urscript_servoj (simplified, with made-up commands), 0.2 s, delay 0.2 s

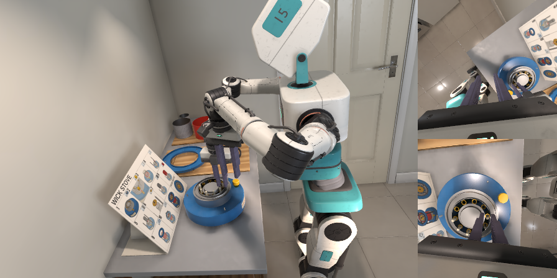R joints 99 -2 -104 83 -79 76 3, 412 81 120, 0 1 -100, -98 17 0, 20. L joints 137 64 -110 123 120 -98 -55, 330 270 307, -1 -1 -100, 92 -38 0, 37. Torso joints 399. Base. Camera 182 1012 829, 23 -86 -45, -97 -17 -18
right: servoj([1.7195, -0.0429, -1.8210, 1.4439, -1.3873, 1.3331, 0.0502])
right: rq_move(215)
left: servoj([2.3993, 1.1165, -1.9234, 2.1458, 2.0885, -1.7189, -0.9572])
left: rq_move(182)
set_torso([0.399])
set_base([0.000, 0.000, 0.0000])

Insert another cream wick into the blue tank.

right: servoj([1.7660, 0.0538, -1.7960, 1.5423, -1.3666, 1.3600, 0.0490])
left: servoj([2.3991, 1.1137, -1.9230, 2.1454, 2.0893, -1.7183, -0.9554])
set_base([0.000, 0.000, -0.0002])
